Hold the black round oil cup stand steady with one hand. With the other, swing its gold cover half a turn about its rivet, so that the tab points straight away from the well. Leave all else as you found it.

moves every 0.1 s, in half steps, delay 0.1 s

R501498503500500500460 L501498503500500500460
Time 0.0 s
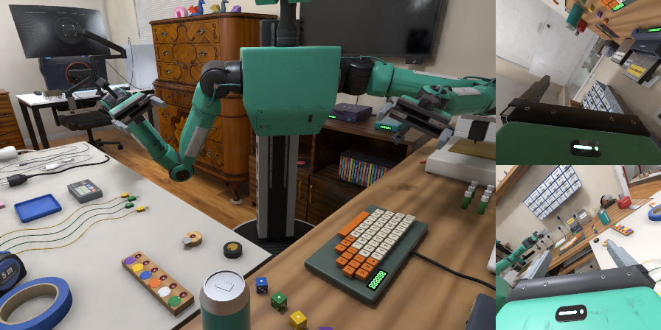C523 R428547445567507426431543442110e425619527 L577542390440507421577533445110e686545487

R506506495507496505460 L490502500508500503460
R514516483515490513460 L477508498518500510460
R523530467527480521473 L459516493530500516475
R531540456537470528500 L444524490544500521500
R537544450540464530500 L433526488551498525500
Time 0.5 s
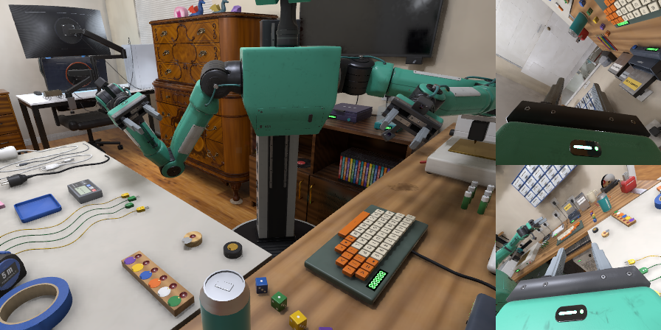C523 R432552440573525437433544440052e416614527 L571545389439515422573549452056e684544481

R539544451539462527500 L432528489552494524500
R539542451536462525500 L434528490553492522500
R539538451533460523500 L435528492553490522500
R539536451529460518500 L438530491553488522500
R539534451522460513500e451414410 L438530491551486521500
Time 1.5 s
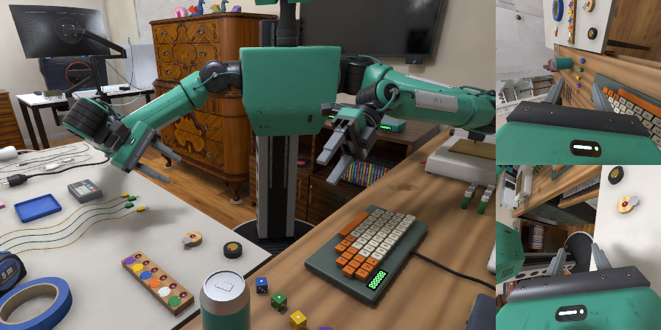C523 R453574411574564518468558425052e384575485 L535563382440558445542582540056e655547445

R543526445489468495500e534490416 L441532493550474513500
R544526443485470494500e538492421 L441532493549472510500
R545526441480470494500e544500426 L441534493549470507500
R547528440473472493500e544498433 L443536494547468506500
R547526440469472493500e547502440 L444536493545466505500
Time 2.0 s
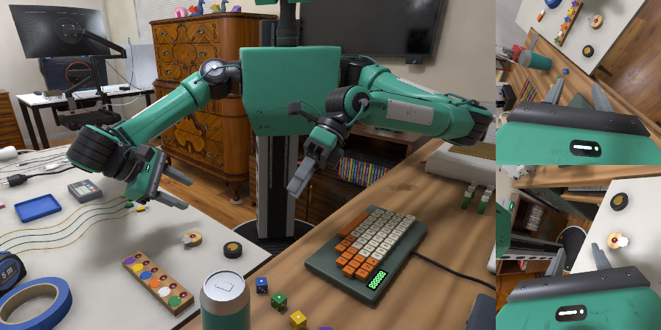C523 R465582395569564533496549413052e394573463 L518573379446575461517555582056e634551434

R548524441466474493500 L446536494545466502500
R551526440463476494500 L445538496545464502500
R552524439459476496500 L446538494544462499500
R554522440456476496500 L446538494541462497500
R546518451462480498500 L456532496534468497500
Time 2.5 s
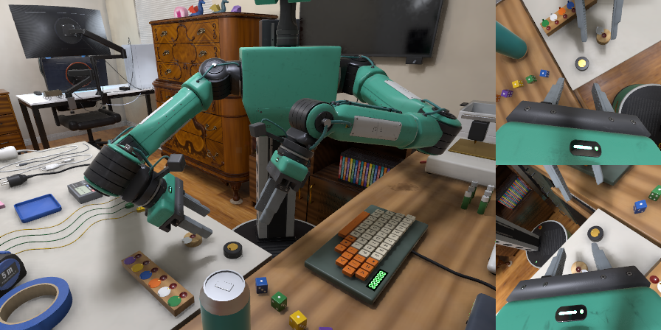C523 R478590378565571527521517404052e408575449 L503584376455587480485515598056e612553427

R533510467473486501500 L470522498524476497500
R520504482483494500500 L486510500512486496500
R511500495493498500500 L496502502
L501498503500500500500
hold
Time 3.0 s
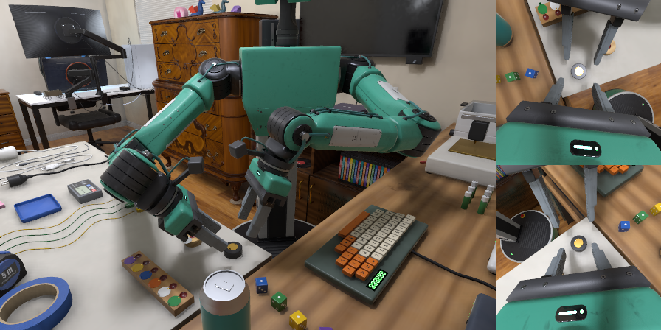C523 R484592371564574520530500405052e414576444 L497589375460591487470500595056e599554426

R502496501
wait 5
R502496504 L503496502
hold
L503496502
hold
hold
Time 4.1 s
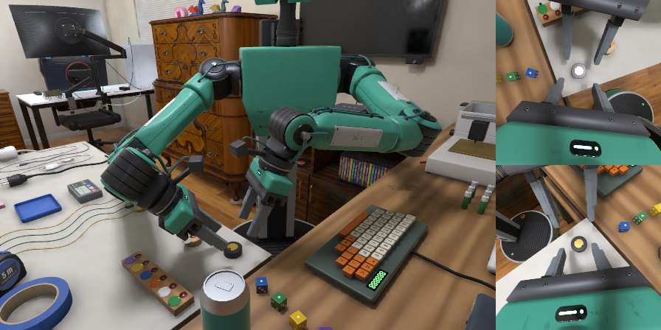C523 R484592372564574520530500405052e414576444 L497588375460591487470500595056e599554426

R513504506500502500500 L480504508
R520510509 L459514513500502500500
R519518508500502500500 L448522515500504500500e454502500
R515522506500504500500 L448524515500504500500
R513524506500504500500 L455520515499504502500
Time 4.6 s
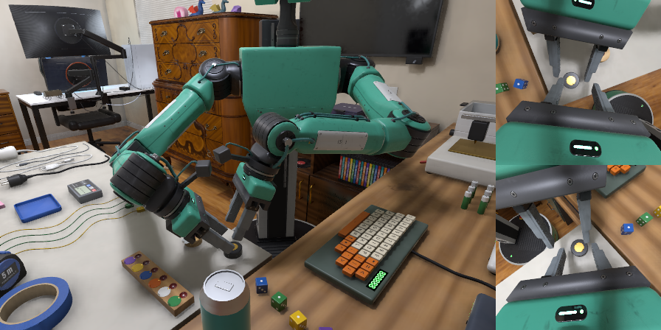C523 R487595373564574519529500404052e414578444 L488592377460591488472500596056e593554426

R508522506500504500500 L468518512
R505518503 L483516507
R502514501 L495514504
R502506501
hold
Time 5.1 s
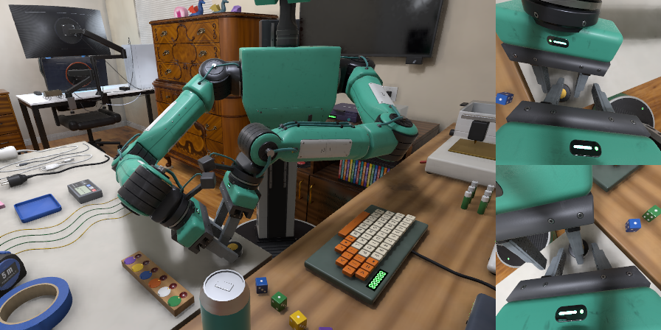C523 R489601373565574518526500404052e415581446 L482597379459591489473500596056e587557427

hold
hold
L502498501
R502498501
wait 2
R501498503500502500482 L501500503500502500500
L501504503
R502498501 L502506504
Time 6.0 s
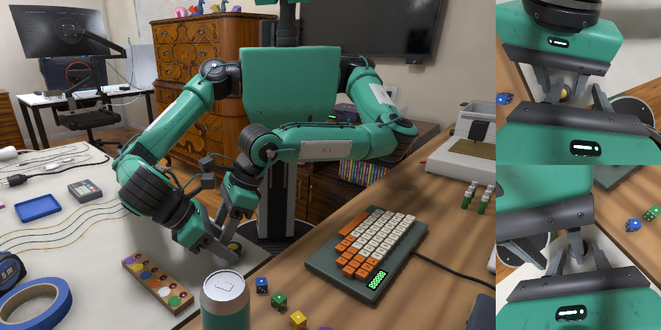C523 R489601373565574518526500403049e414581446 L482598379459591489474500597056e586557427

L503506502
L502506501
L502498501
hold
hold
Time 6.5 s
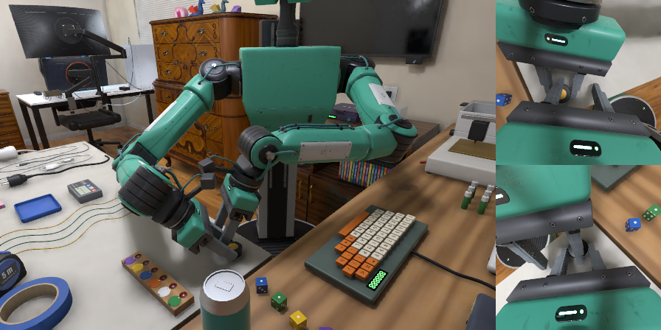C523 R489601373565574517526500403039e414581446 L482598379459591489474500597056e586558427

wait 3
R501498503500500500492 L505496503
L509492501
L518494495
L523496492
L523498494
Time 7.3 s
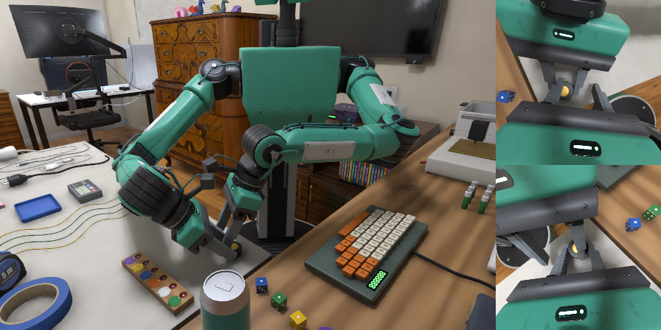C523 R489601373565574517526500403039e414581446 L484598378459591489474500597056e588557427

L523500499
L521500505
L518498510
L515498510
L512498508
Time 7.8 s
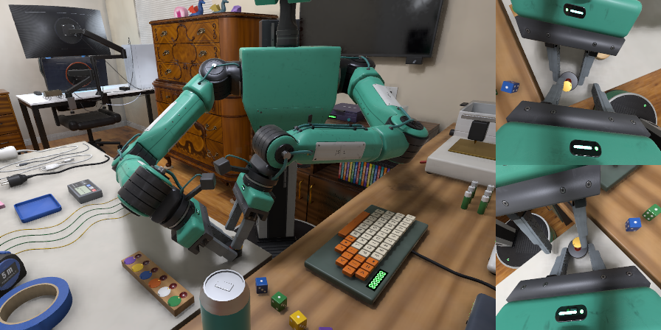C523 R489601373565574517525500403039e414581446 L489598378459591489474500597056e593558427

L507492500
L504490491
L505494489
L508502496
L510504502500500500500
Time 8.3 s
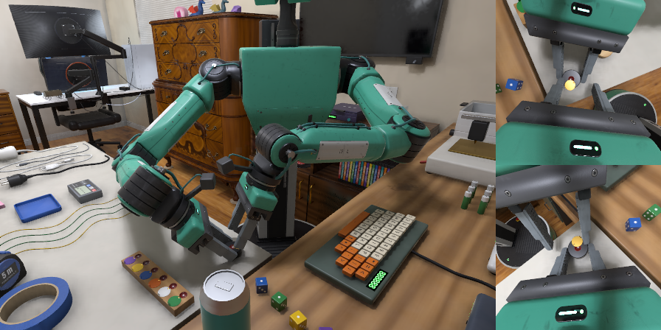C523 R489601373565574517526500403039e414581446 L491597377459591489474500597056e594558427

L509502508
L505500513
L503500517
L504498519
L502498521
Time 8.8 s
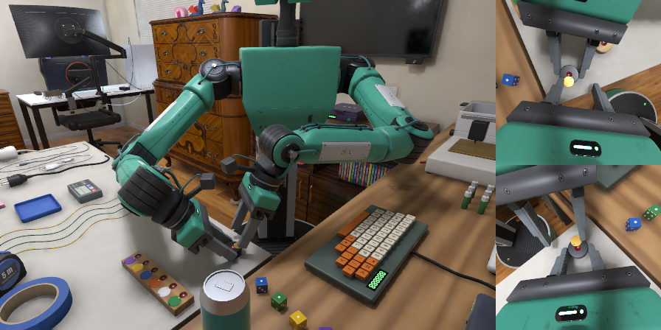C523 R489601373565574518526500403039e414581446 L492598380459591489474500597056e596559427

L499498519
L496498517
L494498515
L494498513
hold
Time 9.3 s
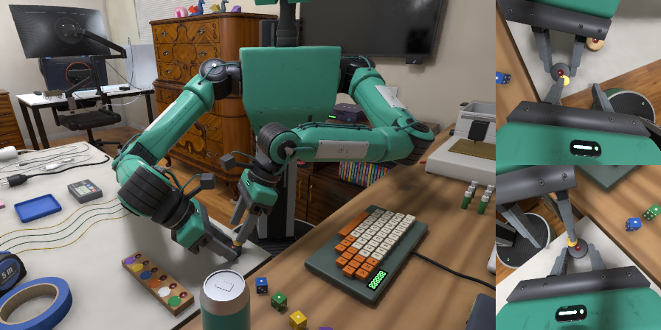C523 R489601373565574517526500403039e414581446 L491598384459591489474500597056e597560427

hold
hold
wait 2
R502498501500500500515 L503488499
R502496501 L506478499
R496482502 L514462505
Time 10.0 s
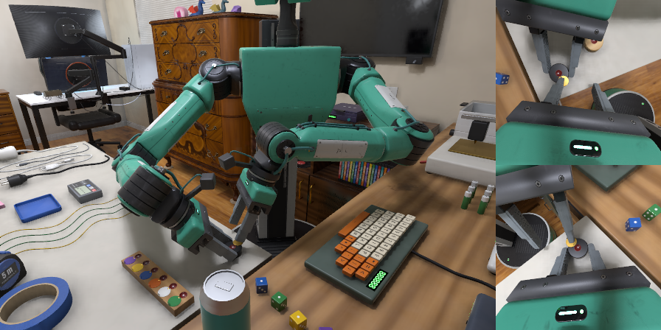C523 R489601373565574517526500403041e414581446 L491597384459591489474500597056e597560427

R487466501 L524450512e520472492
R476448503 L533440518
R470436508 L541440526
R465432512 L546444532
R465434512 L548450533
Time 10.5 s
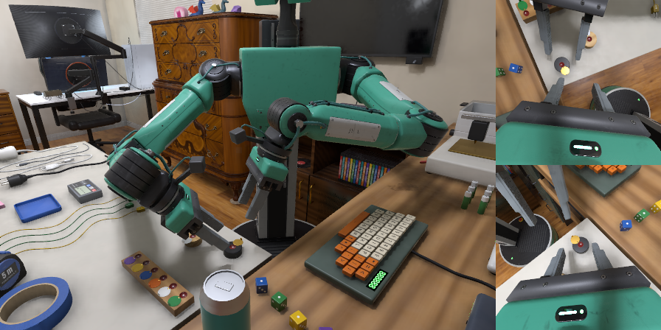C523 R484591373565574517525500403054e411577446 L498584387459591489474500597056e604554426

R472450512 L537462528
R482468509 L526476518
R493484507 L515488510
hold
hold
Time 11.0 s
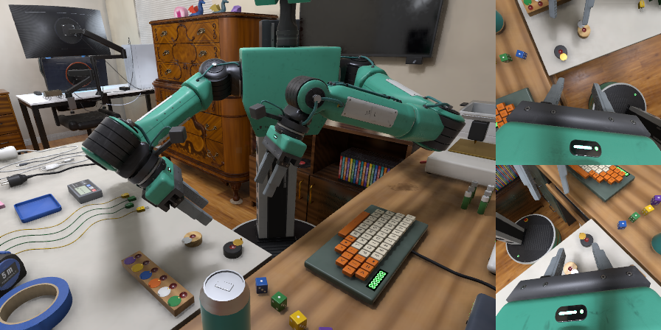C523 R477580376565574517525500403054e407572447 L506576393459591489474500597056e613551427

R502498501
L501498503
hold
hold
hold
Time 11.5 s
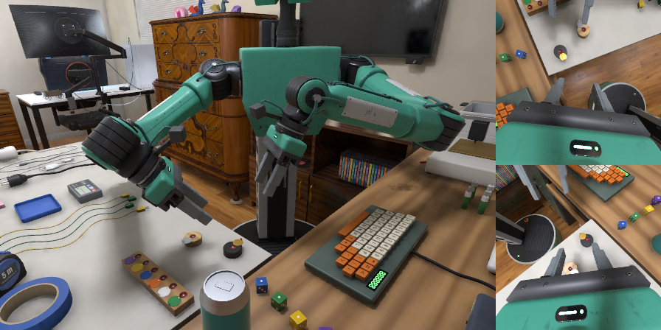C523 R477580376565574518525500403054e407572447 L506576393459591489474500597056e613551427

hold
hold
hold
hold
hold
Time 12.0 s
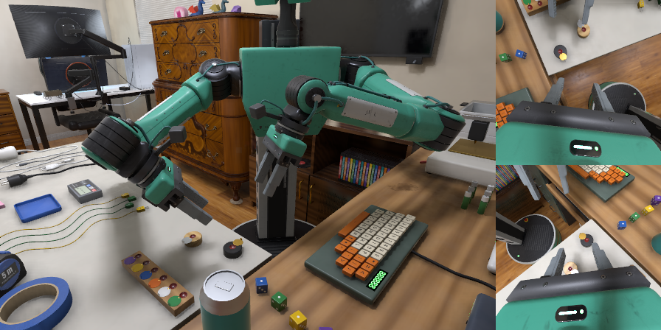C523 R477580376565574518525500403054e407572447 L506576393459591489474500597056e613551427

done
